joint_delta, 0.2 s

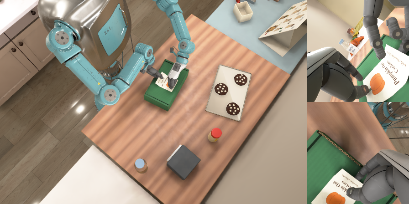R joints 54 19 -84 109 39 -89 -89, 394 -36 998, 79 1 -62, -61 12 -78, 6, tips 16 33 124, 15 64 125, 7 43 74. L joints 52 17 -69 69 101 -43 -74, 478 -48 995, 16 -35 -92, 7 94 -34, 4, tips 16 -34 124, 15 -62 125, 6 -44 74. Torso joints 475. Base. Camera 675 -604 2250, -18 31 -93, 89 46 -2

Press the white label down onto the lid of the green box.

R499499500503501498502499t500500500i499498500m500500499 L496497502489504498489508t499508502i500500500m500500500 B500500500
